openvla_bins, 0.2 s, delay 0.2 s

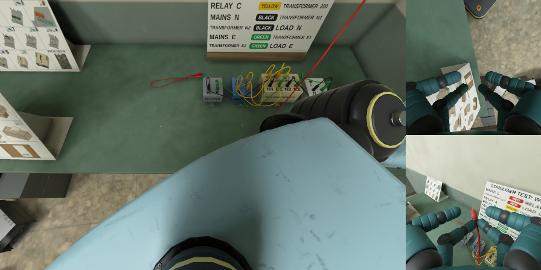R 225 -294 144, -58 -60 55, 80 -56 22, 32, tips 19 -24 109, 19 24 109, -19 14 131, -19 -2 126. L -503 16 284, 0 38 92, -23 90 -37, 32, tips 19 24 109, 19 -24 109, -19 -17 131, -19 17 131. Base. Head -34 68. Camera 595, 0 -38 -92

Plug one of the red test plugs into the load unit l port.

172 126 129 128 141 158 74 128 128 128 128 128 128 128 128 128 128 128 128 128 128 128 128 128 128 73 128 128 128 128 128 128 128 128 128 128 128 128 128 128 128 128 128
